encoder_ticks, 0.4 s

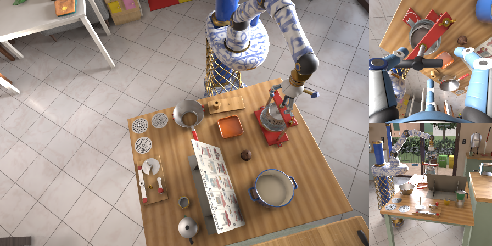R joints -6 31 -4 74 1 76 79, 582 25 335, -2 -2 -100, 23 -97 1, 101, tips 0 -58 147, 52 31 146, -49 28 147. Torso joints 563. Base. Camera 1011 -451 1264, -43 1 -90, 24 97 -11
1985,2401,2006,2886,2060,2918,2946,101,0,-58,147,52,31,146,-49,28,147,563,0,0,2048

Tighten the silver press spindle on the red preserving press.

1991,2404,2007,2880,2064,2920,2940,100,0,-59,147,50,29,147,-51,29,147,563,0,0,2048
